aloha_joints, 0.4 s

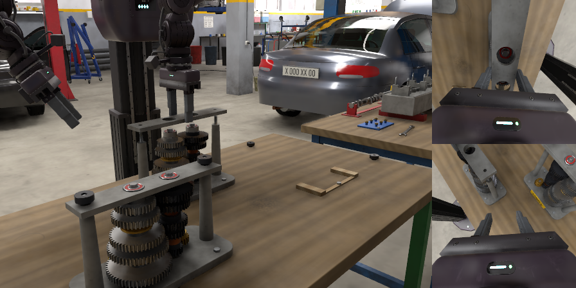R joints 73 93 -90 111 -52 22 -141, 405 -330 245, 18 54 -82, 95 -31 0, 53. L joints 97 1 -111 97 -68 4 -72, 380 -56 212, 0 0 -100, -98 -21 0, 54. Torso joints 853. Base. Camera 1292 -512 439, -82 50 -29, 53 85 -1
[1.686, 0.021, -1.940, 1.699, -1.193, 0.065, -1.258, 0.49, 1.274, 1.617, -1.575, 1.941, -0.913, 0.386, -2.463, 0.49, 0.853, 0.000, 0.000, 0.000]

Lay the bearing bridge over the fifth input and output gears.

[1.674, 0.019, -1.952, 1.691, -1.183, 0.054, -1.264, 0.40, 1.274, 1.617, -1.575, 1.941, -0.912, 0.386, -2.463, 0.49, 0.853, 0.000, 0.000, 0.000]
